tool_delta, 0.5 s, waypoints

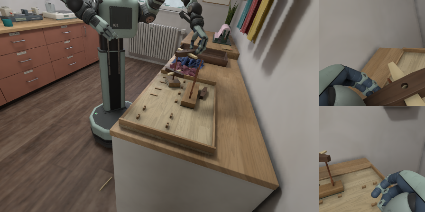R -167 176 756, 69 65 33, 44 -1 -90, 18, tips 14 18 91, 14 61 92, 5 36 62, -8 34 55. L 194 196 774, -24 93 -26, -69 2 72, 18, tips 13 -23 105, 20 -53 106, 6 -54 105, -9 -36 47. Base. Camera 1255, 7 57 82, 99 -12 0

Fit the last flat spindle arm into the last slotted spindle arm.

R500500499500500500501t500500500i500500500m500500500r500500500 L501468520525498436485t503470487i497516494m499514494r500500500 B500500500
